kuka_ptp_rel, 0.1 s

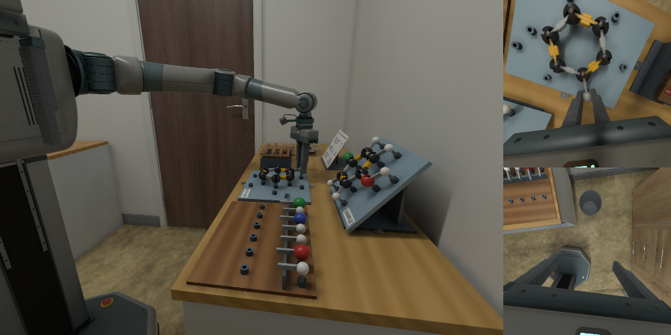R joints 122 41 -104 127 -66 83 -99, 453 -172 288, 0 0 -100, 0 -100 0, 128. L joints 86 62 -101 63 94 -78 -135, 625 636 44, -3 1 -100, -69 72 3, 20. Torso joints 657. Base. Camera 834 -285 337, -40 87 -29, 91 42 -2

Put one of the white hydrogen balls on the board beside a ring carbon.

L: GRIP(17.3)
